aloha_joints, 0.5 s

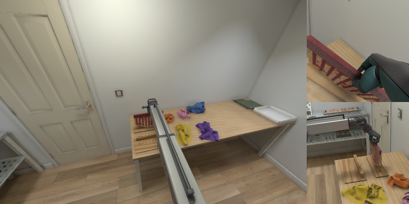R joints 2 92 285 0 -59 0, 910 -12 1009, -7 0 -100, 100 -3 -7, 0, tips 16 37 122, 17 61 122, 7 32 70, -8 29 64, -17 31 57. Torso joints 690. Base. Camera 42 150 1694, 83 -20 -51, -23 -97 0
[0.031, 1.607, 0.285, -0.002, -1.036, -0.008, 0.00, 0.016, 0.037, 0.122, 0.017, 0.061, 0.122, 0.007, 0.032, 0.070, -0.008, 0.029, 0.064, -0.017, 0.031, 0.057, 0.690, 0.000, 0.000, 0.000]

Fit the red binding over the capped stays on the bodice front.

[0.031, 1.597, 0.271, -0.002, -0.968, 0.003, 0.00, 0.019, 0.053, 0.115, 0.018, 0.045, 0.117, 0.007, 0.032, 0.070, -0.008, 0.029, 0.063, -0.017, 0.031, 0.057, 0.690, 0.000, 0.000, 0.000]
